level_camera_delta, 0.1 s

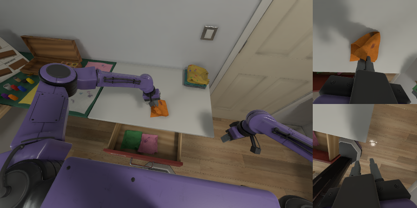R 372 613 177, -10 99 -3, 97 10 23, 30. L -2 638 411, 26 97 -1, 96 -26 -4, 6. Base. Head 9 57. Camera 1520, 0 84 54, 100 0 0

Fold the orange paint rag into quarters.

R500500500 L494515499500500491499 B500500500
